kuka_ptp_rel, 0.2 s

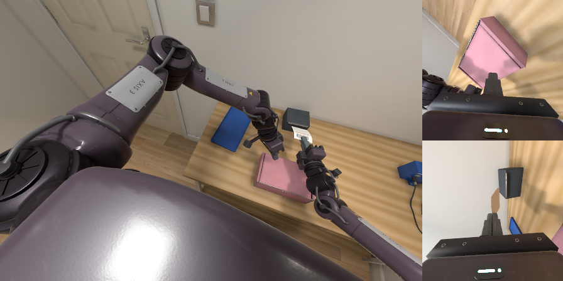R joints 36 48 -84 89 34 -10 -28, 618 -156 167, 92 35 -18, -19 -1 -98, 0. L joints 88 13 -121 78 -31 18 117, 502 -73 138, -5 -51 -86, 70 60 -39, 0. Torso joints 801. Head 27 58. Camera 117 30 747, 46 24 -85, 46 -89 0

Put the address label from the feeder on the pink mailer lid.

R: PTP_REL {A1 -3.36, A2 3.47, A3 -3.72, A4 5.90, A5 7.24, A6 -0.09, A7 -3.50}
R: GRIP(0.1)
L: PTP_REL {A1 -0.03, A2 -0.04, A3 -0.01, A4 -0.07, A5 0.01, A6 0.02, A7 -0.01}
L: GRIP(0.4)
